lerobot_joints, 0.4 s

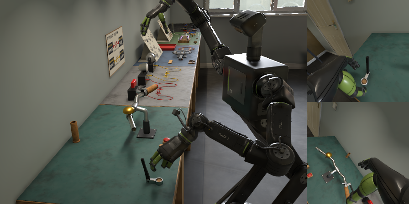R joints -13 133 57 87 116 -90 33, 404 -280 517, 0 0 -100, 100 0 0, 96, tips 15 -12 123, 21 106 124, 4 106 125, -13 107 122, -28 104 102. L joints 44 53 -45 116 35 -76 81, 531 229 95, 20 -32 -93, -91 -42 -5, 64, tips 15 -7 124, 23 -86 125, 7 -87 125, -10 -40 66, -21 -39 60. Torso joints 429. Base. Camera 790 1208 765, -22 -90 -37, -97 25 -4
{"right_j1.pos": -12.5, "right_j2.pos": 133.3, "right_j3.pos": 57.3, "right_j4.pos": 87.1, "right_j5.pos": 116.5, "right_j6.pos": -90.5, "right_j7.pos": 32.8, "right_grip.pos": 100, "right_thumb_x.pos": 15.0, "right_thumb_y.pos": -12.1, "right_thumb_z.pos": 123.1, "right_index_x.pos": 21.1, "right_index_y.pos": 105.6, "right_index_z.pos": 124.2, "right_middle_x.pos": 4.0, "right_middle_y.pos": 106.3, "right_middle_z.pos": 125.3, "right_ring_x.pos": -12.5, "right_ring_y.pos": 106.7, "right_ring_z.pos": 121.6, "right_little_x.pos": -28.1, "right_little_y.pos": 104.4, "right_little_z.pos": 102.2, "left_j1.pos": 44.1, "left_j2.pos": 52.9, "left_j3.pos": -44.6, "left_j4.pos": 116.1, "left_j5.pos": 35.1, "left_j6.pos": -75.5, "left_j7.pos": 81.0, "left_grip.pos": 67, "left_thumb_x.pos": 15.3, "left_thumb_y.pos": -7.2, "left_thumb_z.pos": 124.2, "left_index_x.pos": 23.3, "left_index_y.pos": -85.8, "left_index_z.pos": 124.9, "left_middle_x.pos": 6.6, "left_middle_y.pos": -86.9, "left_middle_z.pos": 124.8, "left_ring_x.pos": -9.9, "left_ring_y.pos": -40.2, "left_ring_z.pos": 66.0, "left_little_x.pos": -21.1, "left_little_y.pos": -39.0, "left_little_z.pos": 59.7, "t1.pos": 429.3, "forward.pos": 0.0, "left.pos": 0.0, "turn_left.pos": 0.0}

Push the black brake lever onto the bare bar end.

{"right_j1.pos": -12.5, "right_j2.pos": 133.3, "right_j3.pos": 57.3, "right_j4.pos": 87.1, "right_j5.pos": 116.5, "right_j6.pos": -90.5, "right_j7.pos": 32.8, "right_grip.pos": 100, "right_thumb_x.pos": 14.9, "right_thumb_y.pos": -12.0, "right_thumb_z.pos": 123.1, "right_index_x.pos": 21.1, "right_index_y.pos": 105.6, "right_index_z.pos": 124.2, "right_middle_x.pos": 3.9, "right_middle_y.pos": 106.3, "right_middle_z.pos": 125.3, "right_ring_x.pos": -12.6, "right_ring_y.pos": 106.7, "right_ring_z.pos": 121.6, "right_little_x.pos": -28.2, "right_little_y.pos": 104.3, "right_little_z.pos": 102.2, "left_j1.pos": 40.0, "left_j2.pos": 53.1, "left_j3.pos": -43.6, "left_j4.pos": 114.7, "left_j5.pos": 31.9, "left_j6.pos": -76.1, "left_j7.pos": 88.4, "left_grip.pos": 67, "left_thumb_x.pos": 15.2, "left_thumb_y.pos": -7.4, "left_thumb_z.pos": 124.2, "left_index_x.pos": 23.3, "left_index_y.pos": -85.9, "left_index_z.pos": 124.9, "left_middle_x.pos": 6.7, "left_middle_y.pos": -86.8, "left_middle_z.pos": 124.8, "left_ring_x.pos": -10.0, "left_ring_y.pos": -40.1, "left_ring_z.pos": 65.6, "left_little_x.pos": -21.5, "left_little_y.pos": -39.0, "left_little_z.pos": 59.1, "t1.pos": 429.3, "forward.pos": 0.0, "left.pos": 0.0, "turn_left.pos": 0.0}
